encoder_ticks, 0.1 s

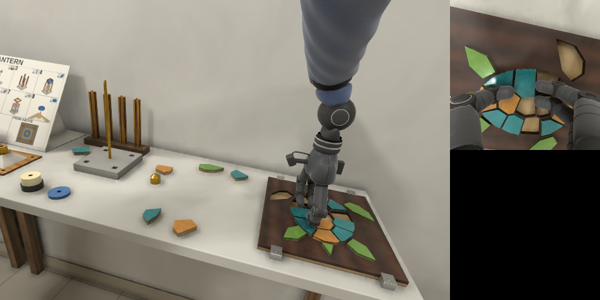R joints 6 106 -34 76 -66 21 86, 430 -1018 26, 0 0 -100, 98 -19 0, 35, tips 0 -30 159, 15 26 160, -15 27 160. Torso joints 640. Base. Camera -91 -711 409, 91 -13 -39, -9 -99 11
2116,3253,1656,2914,1302,2291,3028,35,0,-30,159,15,26,160,-15,27,160,640,0,0,2048

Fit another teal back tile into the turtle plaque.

2116,3253,1656,2914,1302,2291,3028,41,0,-33,159,15,30,160,-15,31,161,640,0,0,2048
